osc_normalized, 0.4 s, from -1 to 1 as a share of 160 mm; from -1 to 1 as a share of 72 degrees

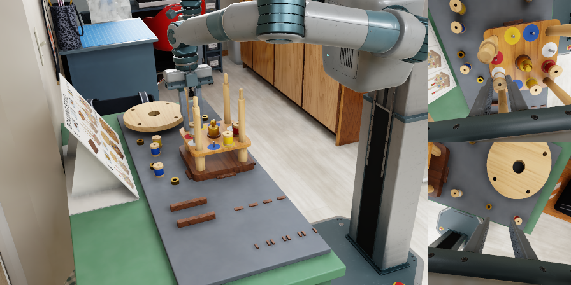R 516 -313 214, 0 0 -100, 21 -98 0, 45. L 629 45 162, 0 14 -99, -100 1 0, 29. Base. Camera 917 1204 749, -25 -84 -48, -95 31 -5

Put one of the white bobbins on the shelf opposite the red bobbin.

[0.000, 0.000, 0.000, 0.000, 0.000, 0.000, 0.30, 0.016, 0.005, -0.027, 0.000, 0.000, 0.000, 0.64, 0.000, 0.000, 0.000]
